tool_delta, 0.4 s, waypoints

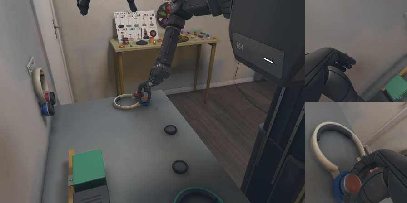R -39 549 957, 0 100 0, -76 0 65, 31, tips 12 17 104, 20 61 105, 5 61 105, -9 36 47, -18 35 43. L -88 59 474, 0 100 0, 97 0 23, 81, tips 13 10 103, 18 -89 104, 3 -90 105, -11 -90 102, -24 -88 86. Base. Camera 587, 0 51 86, 100 0 0

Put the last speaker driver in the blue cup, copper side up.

R500499503500500500485t502514497i499493499m500494499r500500500l500500500 L500500500 B500500500
